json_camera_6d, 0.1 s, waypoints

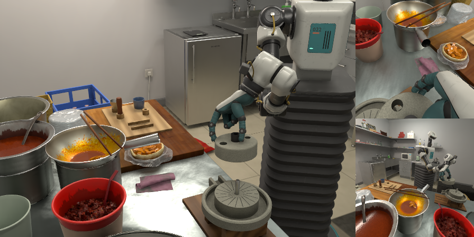R 143 52 1027, -3 99 -12, -83 4 56, 68, tips 14 7 125, 23 89 126, 6 91 125, -10 43 56, -22 41 51. Base. Camera 719, -1 -91 -41
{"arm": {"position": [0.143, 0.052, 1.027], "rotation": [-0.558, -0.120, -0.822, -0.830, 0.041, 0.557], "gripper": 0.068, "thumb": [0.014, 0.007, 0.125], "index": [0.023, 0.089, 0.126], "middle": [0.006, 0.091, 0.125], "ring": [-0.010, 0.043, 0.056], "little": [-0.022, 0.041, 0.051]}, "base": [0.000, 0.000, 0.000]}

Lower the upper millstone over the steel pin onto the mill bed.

{"arm": {"position": [0.109, 0.059, 1.006], "rotation": [-0.646, -0.137, -0.751, -0.757, -0.017, 0.654], "gripper": 0.053, "thumb": [0.019, 0.036, 0.122], "index": [0.021, 0.069, 0.125], "middle": [0.006, 0.072, 0.122], "ring": [-0.010, 0.042, 0.056], "little": [-0.021, 0.041, 0.051]}, "base": [0.000, 0.000, 0.000]}
